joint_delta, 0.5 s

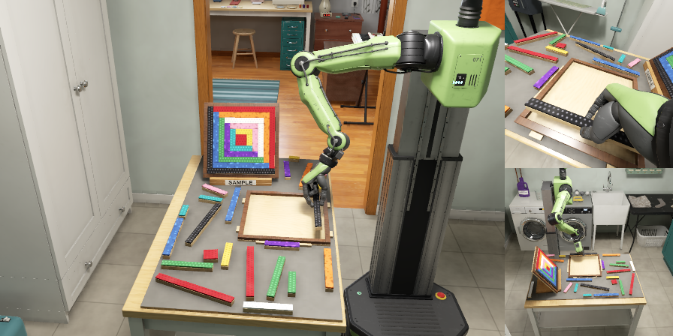R joints -64 70 121 -59 166, 210 -442 71, 35 19 -92, -5 -97 -22, 7, tips 16 31 124, 16 62 125, 7 45 63, -10 43 55. Torso joints 855. Base. Camera 1602 -598 946, -88 -4 -47, -5 100 0

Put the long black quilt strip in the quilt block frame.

R491509500505512493t501516495i502485495m500500500r500499501 B500500500
